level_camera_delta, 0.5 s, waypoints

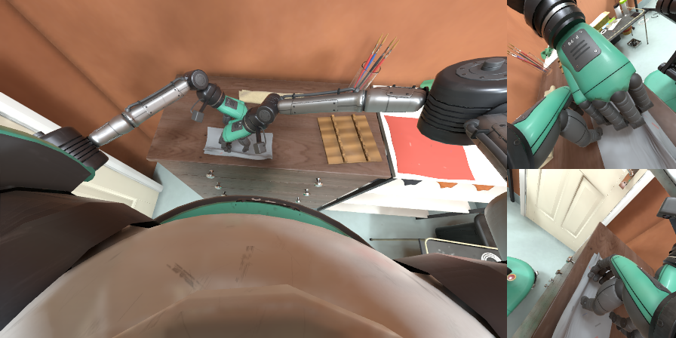R -63 530 295, 1 100 0, -100 1 8, 40, tips 15 20 124, 21 74 126, 4 74 125, -12 75 122, -28 77 110. L -58 531 379, 0 100 -1, -100 0 7, 40, tips 15 -19 124, 21 -74 125, 4 -74 125, -13 -75 122, -28 -77 109. Base. Head 9 66. Camera 721, 0 92 38, 100 0 0

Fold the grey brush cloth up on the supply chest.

R500523500501499500499t500500500i500500500m500500500r500500500l500499500 L499522500500500500501t500500500i500500500m500500500r500500500l500500500 B500500500 E499500
